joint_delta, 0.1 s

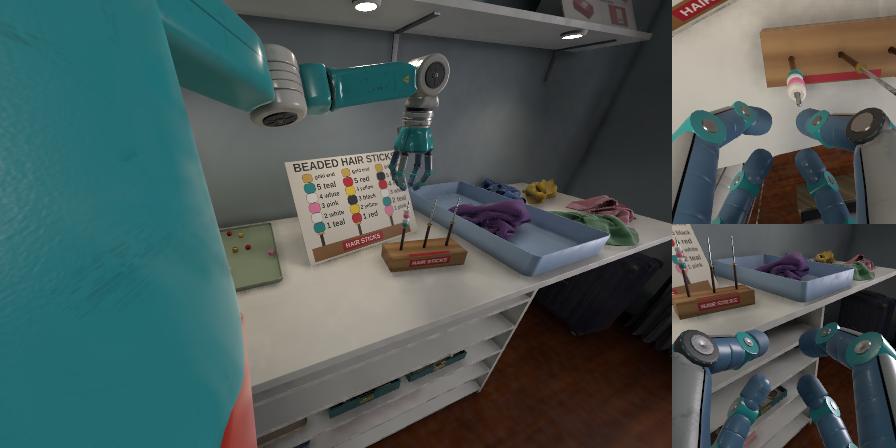R joints 4 29 -72 109 -86 -42 -124, 321 -30 147, 85 53 -1, 38 -61 -70, 30, tips 0 -22 123, 22 0 123, 0 21 123, -22 0 123. L joints 53 54 -37 69 -112 97 34, 545 427 240, 1 1 -100, 96 29 1, 25, tips 0 19 123, 19 0 123, 0 -19 123, -19 0 123. Torso joints 564. Base. Head 58 28. Camera 124 77 406, 47 75 -47, 85 -53 0

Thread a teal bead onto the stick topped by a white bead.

R500500500500500500500499t500500500i500500500m500500500r500500500 L463566532625546544550501t500500500i500500500m500500500r500500500 B500500500
